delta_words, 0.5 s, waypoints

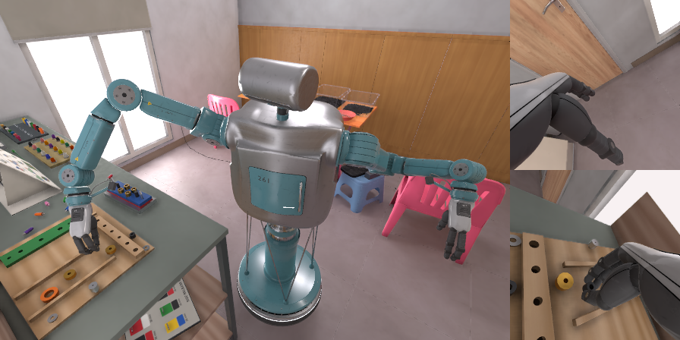R -508 624 519, 0 100 0, 17 0 -99, 10, tips 15 32 124, 24 57 125, 7 58 125. L 579 627 527, 0 100 0, 33 0 95, 96, tips 15 12 123, 21 -106 124, 4 -106 125. Base. Camera 676, -1 56 83, 100 1 0

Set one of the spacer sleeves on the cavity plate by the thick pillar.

R right 23 up 38 away 95 tipaway 0 close 10t502513496i498495498m499495498 L right 0 B500500500
